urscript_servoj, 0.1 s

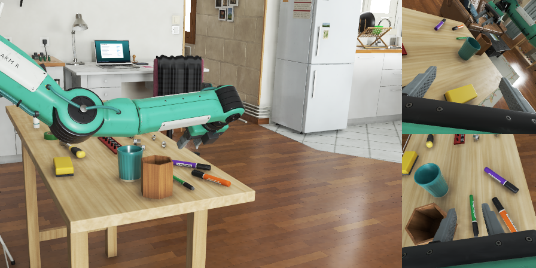R joints 49 14 -24 48 -105 95 -90, 719 -148 133, -14 73 -67, 98 19 -1, 44. L joints -22 6 16 129 -108 70 -33, 417 206 170, 59 -73 -34, -60 -68 43, 110. Torso joints 753. Camera 213 -1300 491, 41 88 -25, 91 -42 4
servoj([0.8597, 0.2464, -0.4124, 0.8457, -1.8306, 1.6520, -1.5703]) # right
rq_move(152) # right
servoj([-0.3814, 0.1132, 0.2832, 2.2559, -1.8769, 1.2300, -0.5800]) # left
rq_move(0) # left
set_torso([0.753])

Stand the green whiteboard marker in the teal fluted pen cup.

servoj([0.8613, 0.2497, -0.4157, 0.8558, -1.8253, 1.6556, -1.5606]) # right
servoj([-0.3787, 0.1163, 0.2857, 2.2660, -1.8780, 1.2357, -0.5666]) # left
set_torso([0.728])
